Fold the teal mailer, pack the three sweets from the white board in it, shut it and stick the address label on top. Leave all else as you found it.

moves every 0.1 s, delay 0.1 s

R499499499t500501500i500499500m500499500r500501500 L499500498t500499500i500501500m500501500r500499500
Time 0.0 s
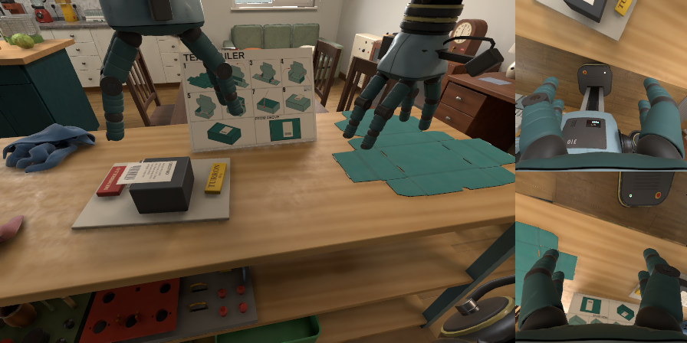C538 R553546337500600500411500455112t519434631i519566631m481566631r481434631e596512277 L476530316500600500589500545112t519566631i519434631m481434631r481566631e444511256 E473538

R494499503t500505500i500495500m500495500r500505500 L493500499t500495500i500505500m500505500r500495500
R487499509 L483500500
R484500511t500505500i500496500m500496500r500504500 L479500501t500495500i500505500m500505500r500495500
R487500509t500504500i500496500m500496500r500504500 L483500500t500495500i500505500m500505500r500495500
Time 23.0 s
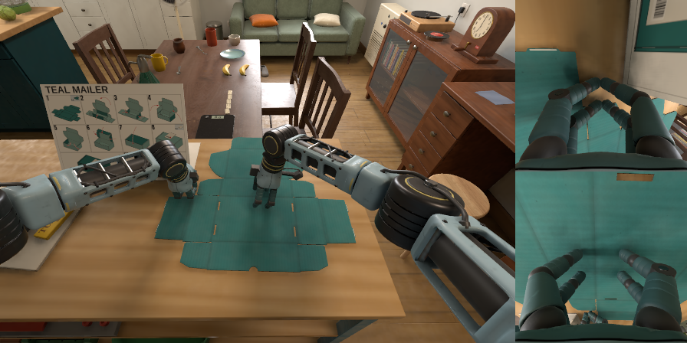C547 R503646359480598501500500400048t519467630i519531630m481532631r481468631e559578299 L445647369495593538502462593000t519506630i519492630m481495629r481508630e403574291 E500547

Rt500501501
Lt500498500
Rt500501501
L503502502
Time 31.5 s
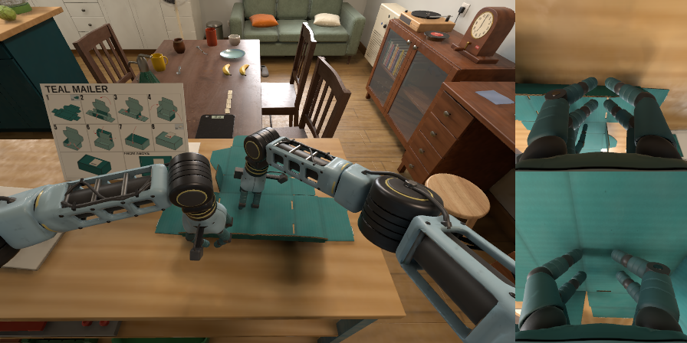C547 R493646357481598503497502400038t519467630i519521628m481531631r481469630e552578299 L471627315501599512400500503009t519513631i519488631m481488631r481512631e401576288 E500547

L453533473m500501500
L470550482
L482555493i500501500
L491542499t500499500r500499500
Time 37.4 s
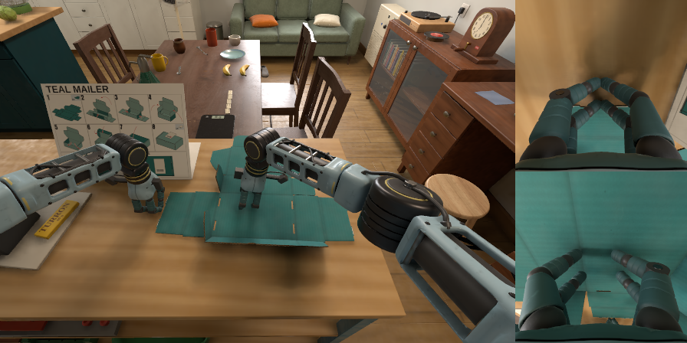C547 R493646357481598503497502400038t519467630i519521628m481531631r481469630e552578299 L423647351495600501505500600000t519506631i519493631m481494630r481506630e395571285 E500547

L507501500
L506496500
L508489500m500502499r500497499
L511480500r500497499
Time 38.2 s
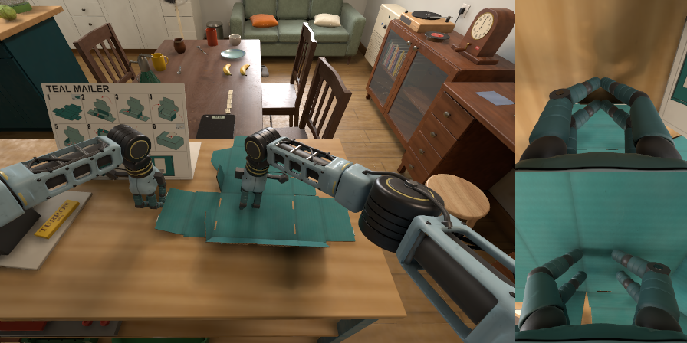C547 R494646357482598502497502400038t519467630i519522628m481531631r481469630e554578299 L427640351494600501505500600000t519506631i519493631m481493630r481506630e395569285 E500547

L535458499
L536460499
L538462499e513487513
L542467499e517486516
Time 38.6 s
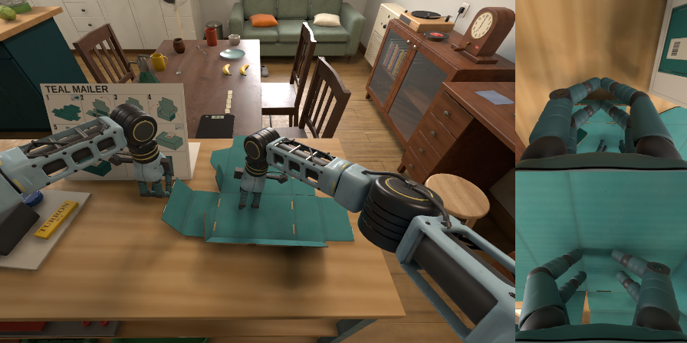C547 R493646357481598503497502400038t519467630i519522628m481531631r481469630e553578299 L437625350494600501505499600000t519506631i519493631m481493630r481507630e397564288 E500547

L546472499
L549478498
L551484498r500497499
L552491498
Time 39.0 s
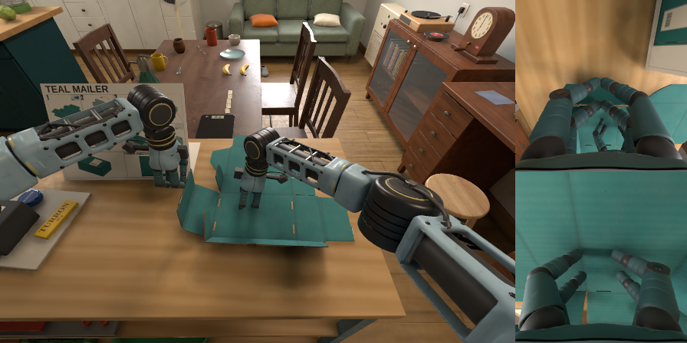C547 R493646357481598503497502400038t519467630i519522628m481531631r481469630e552578299 L448617350494600501505500600000t519506631i519493631m481493630r481507630e402561292 E500547

L553498498
L553505498
L549510498
L535509499
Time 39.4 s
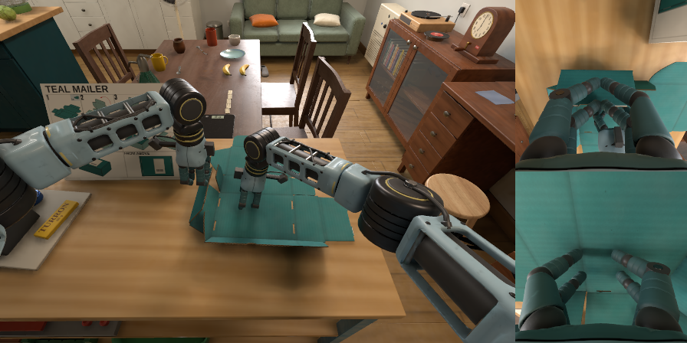C547 R493646357481598503497502400038t519467630i519521628m481531631r481469630e552578299 L466616349494600500505500600000t519506631i519493631m481493630r481506630e414562299 E500547

L518506500
hold
L500501500
hold
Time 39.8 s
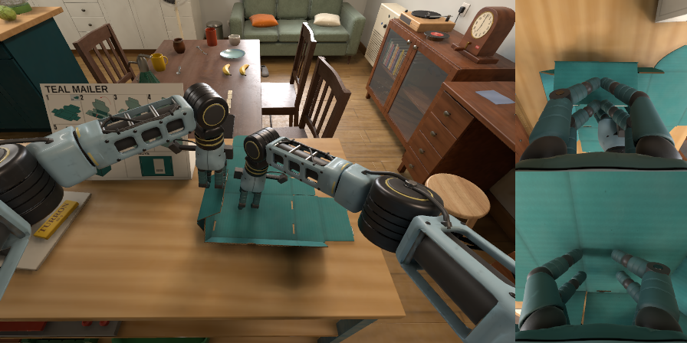C547 R493646357481598503497502400038t519467630i519521628m481531631r481469630e552578299 L473617349494600500505500600000t519506631i519493631m481493630r481506630e417563300 E500547

hold
hold
hold
L485495501m500503499
R501510497 L471489502
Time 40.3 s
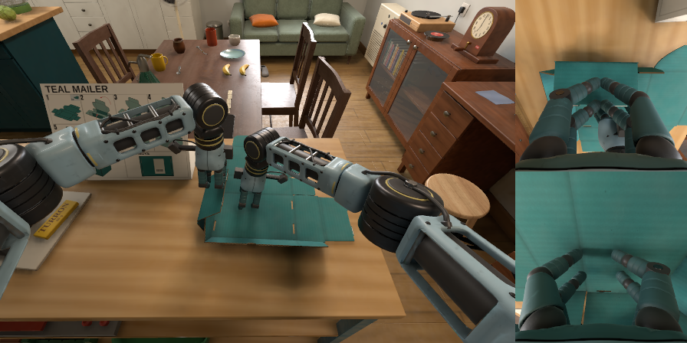C547 R493646357481598503497502400038t519467630i519522628m481531631r481469630e552578299 L473617348495600500505500600000t519506631i519493631m481493630r481506630e417563300 E500547

R503501496 L458484503e473490489
R507489495t500509500i500501502m500491499r500510499 L454483503t500499499
R514472490t500520497i500486497m500475494r500526494 L463485503500500498500t500506501i500496500m500495501r500505501
R523456485t500530490i500468485m500459482r500541482e545484505 L480486503500500494500t500519501i500483501m500482502r500518502
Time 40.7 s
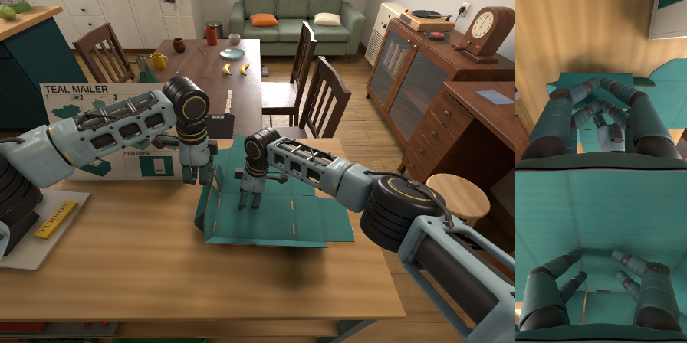C547 R493646356481598502497501400038t519469630i519523629m481529631r481471630e554578298 L463614349495600500505500600000t519506630i519493631m481493630r481506630e410561296 E500547

R533447475t500532485i500458473m500455472r500545472 L512489504499500488500t500526500i500475500m500474501r500527501
R540450468499501501500t500496504i500506505m500507505r500493505 L538494506499500484500t500521500i500478500m500477500
R533465473t500493507i500511509m500508507r500492507 L540499506499500486500r500517499
L528501504m500494500r500506500
